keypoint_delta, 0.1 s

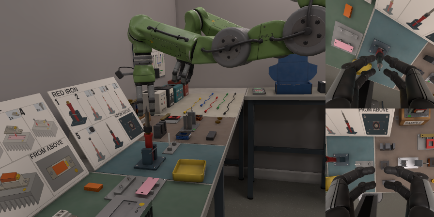R 62 146 1121, -28 95 10, 33 0 95, 17, tips 18 -17 131, 18 16 130, -18 16 130, -18 -16 130. L -66 196 896, -1 100 0, -8 0 100, 18, tips 18 17 147, 18 -17 147, -18 -17 146, -18 17 147. Base. Camera 382, -1 21 98, 100 6 0

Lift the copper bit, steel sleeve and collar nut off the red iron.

R500500500499500495502500504t500500500i500501500m500501500r500499500 L521499488487498518455499513t500501500i500500500m500500500r500500500 B500500500
